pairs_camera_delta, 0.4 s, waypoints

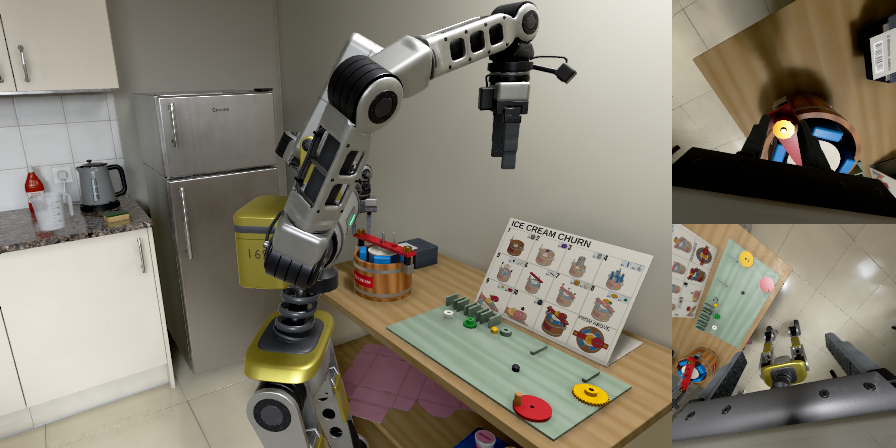R 286 -118 806, 2 95 30, -18 30 -94, 110. L 89 22 1668, 2 95 30, 100 1 -9, 39. Base. Camera 712, -2 -95 -30

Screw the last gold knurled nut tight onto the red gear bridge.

R: position x=+0 y=+0 z=+0 | L: position x=+0 y=+0 z=+0 rotation rx=+0.0 ry=+0.2 rz=+0.1 grip=-12 | base forward=+0 left=+0 turn_left=+0.0
